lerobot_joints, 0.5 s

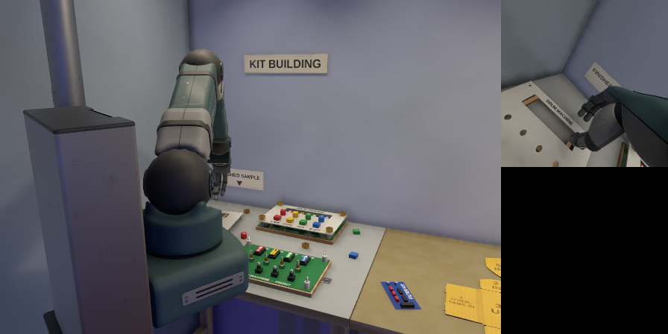R joints -52 53 81 9 12, 466 556 95, -9 8 -99, 73 68 -2, 33, tips 15 23 125, 24 70 126, 6 71 125. Torso joints 667. Base. Camera -223 -601 550, 56 79 -26, 81 -58 -1
{"j1.pos": -52.1, "j2.pos": 53.2, "j3.pos": 81.4, "j4.pos": 8.7, "j5.pos": 11.7, "grip.pos": 34, "thumb_x.pos": 15.0, "thumb_y.pos": 22.7, "thumb_z.pos": 124.6, "index_x.pos": 23.5, "index_y.pos": 70.4, "index_z.pos": 125.6, "middle_x.pos": 6.4, "middle_y.pos": 70.8, "middle_z.pos": 125.3, "t1.pos": 666.7, "forward.pos": 0.0, "left.pos": 0.0, "turn_left.pos": 0.0}

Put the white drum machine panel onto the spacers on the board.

{"j1.pos": -55.3, "j2.pos": 65.0, "j3.pos": 64.7, "j4.pos": 13.3, "j5.pos": 13.6, "grip.pos": 34, "thumb_x.pos": 15.2, "thumb_y.pos": 22.6, "thumb_z.pos": 124.6, "index_x.pos": 23.5, "index_y.pos": 70.5, "index_z.pos": 125.7, "middle_x.pos": 6.3, "middle_y.pos": 70.9, "middle_z.pos": 126.0, "t1.pos": 666.8, "forward.pos": 0.0, "left.pos": 0.0, "turn_left.pos": 0.0}
